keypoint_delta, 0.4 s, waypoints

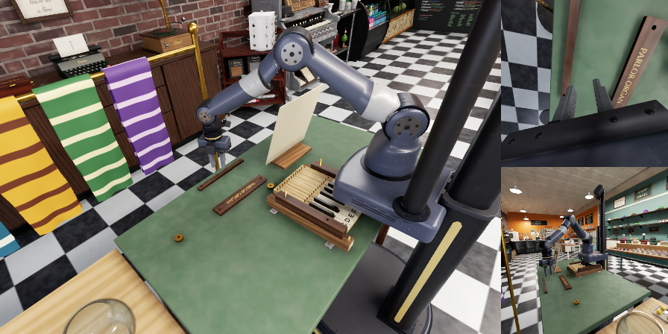R -164 614 813, 0 100 0, 97 0 -26, 30. Base. Camera 712, -4 61 79, 100 6 0

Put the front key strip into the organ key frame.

R469536523510499521488500480 B500500500
